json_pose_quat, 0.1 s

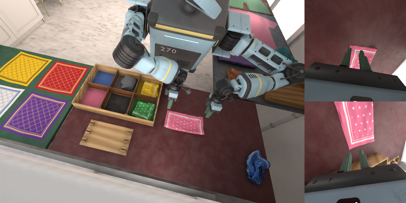R 349 32 63, 42 1 -91, 91 2 42, 23. L 345 271 63, 25 0 -97, 97 4 25, 24. Base. Camera 785 -43 793, -51 -4 -86, -22 97 9
{"right": {"position": [0.349, 0.032, 0.063], "rotation": [0.150, 0.683, 0.699, 0.152], "gripper": 0.023}, "left": {"position": [0.345, 0.271, 0.063], "rotation": [0.090, 0.687, 0.715, 0.090], "gripper": 0.024}, "base": [0.000, 0.000, 0.000]}

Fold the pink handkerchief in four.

{"right": {"position": [0.350, 0.031, 0.073]}, "left": {"position": [0.346, 0.272, 0.073], "rotation": [0.079, 0.689, 0.716, 0.079]}}
